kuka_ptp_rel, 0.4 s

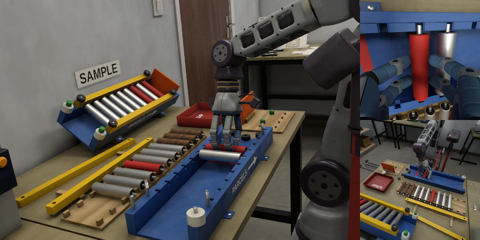R joints 8 -18 131 16 71 -105, 561 29 53, -1 27 -96, -1 96 27, 25, tips 19 -20 146, 18 21 146, -18 21 146, -18 -21 146. Torso joints 59. Camera 205 887 434, 48 -83 -30, -88 -47 -10

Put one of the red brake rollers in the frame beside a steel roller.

PTP_REL {A1 -1.94, A2 -0.76, A3 -5.02, A4 -0.87, A5 4.99, A6 3.68}
GRIP(23.2)
SET_index({index_x 0.0, index_y 1.2, index_z -0.1})
